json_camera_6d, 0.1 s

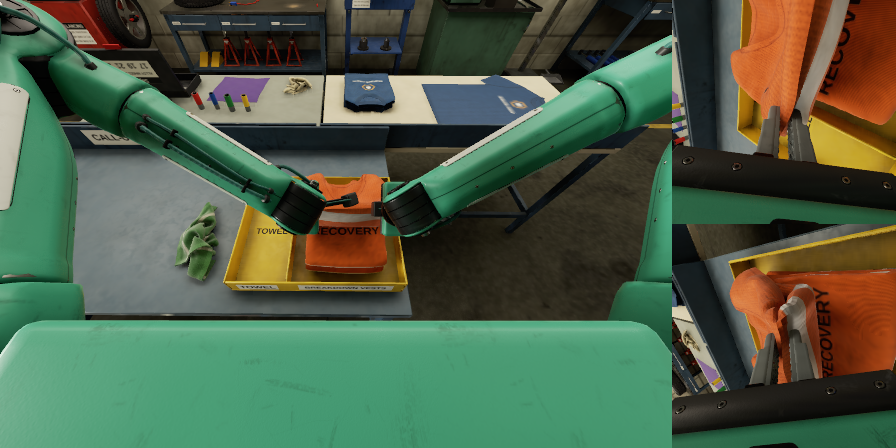R 123 -37 575, 0 -6 100, -1 100 6, 12. L -62 -43 578, -1 -8 100, -1 100 8, 9. Base. Head 0 56. Camera 1495, 0 -56 -83
{"right": {"position": [0.123, -0.037, 0.575], "rotation": [1.000, 0.006, 0.001, -0.006, 0.998, 0.059], "gripper": 0.012}, "left": {"position": [-0.062, -0.043, 0.578], "rotation": [1.000, 0.011, 0.009, -0.011, 0.997, 0.075], "gripper": 0.009}, "base": [0.000, 0.000, 0.000], "head": [0.001, 0.976]}

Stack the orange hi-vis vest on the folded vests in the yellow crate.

{"right": {"position": [0.123, -0.018, 0.582], "rotation": [1.000, 0.006, 0.001, -0.006, 0.997, 0.079], "gripper": 0.007}, "left": {"position": [-0.063, -0.024, 0.584], "rotation": [1.000, 0.010, 0.009, -0.011, 0.995, 0.100], "gripper": 0.001}, "base": [0.000, 0.000, 0.000], "head": [0.001, 0.976]}
